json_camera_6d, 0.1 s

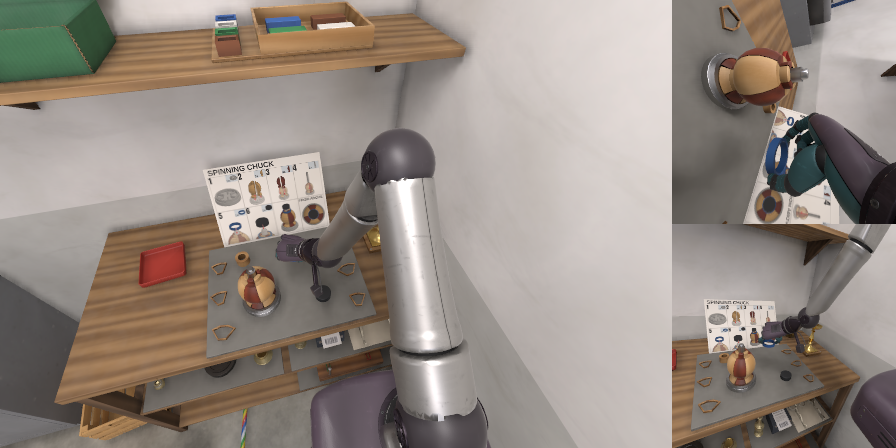R -132 89 911, 1 3 100, -100 -1 1, 35, tips 15 12 124, 15 80 125, 6 45 62, -10 42 56, -22 42 51. Camera 912, 0 -66 -75
{"arm": {"position": [-0.132, 0.089, 0.911], "rotation": [-0.011, 0.999, -0.032, -1.000, -0.010, 0.008], "gripper": 0.035, "thumb": [0.015, 0.012, 0.124], "index": [0.015, 0.080, 0.125], "middle": [0.006, 0.045, 0.062], "ring": [-0.010, 0.042, 0.056], "little": [-0.022, 0.042, 0.051]}}

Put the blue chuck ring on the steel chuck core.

{"arm": {"position": [-0.176, 0.070, 0.840], "rotation": [0.060, 0.998, -0.032, -0.997, 0.058, -0.051], "gripper": 0.020, "thumb": [0.016, 0.030, 0.121], "index": [0.017, 0.062, 0.123], "middle": [0.006, 0.045, 0.062], "ring": [-0.010, 0.043, 0.056], "little": [-0.021, 0.041, 0.051]}}
